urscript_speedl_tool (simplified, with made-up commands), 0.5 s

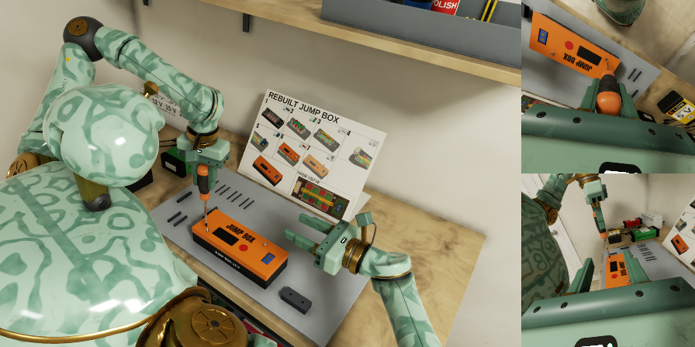R 109 582 569, -80 6 59, 60 1 80, 50. L -105 573 700, -2 100 1, -93 -2 37, 29. Base. Camera 804, 3 61 79, 100 -5 0

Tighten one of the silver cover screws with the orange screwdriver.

right: speedl(in_tool([0.000, 0.000, 0.000, 0.00, 0.00, 0.00]), a=5)
right: rq_move(138)
left: speedl(in_tool([0.008, -0.008, 0.005, 0.00, 0.00, 0.00]), a=5)
left: rq_move(255)
set_base([0.000, 0.000, 0.000])
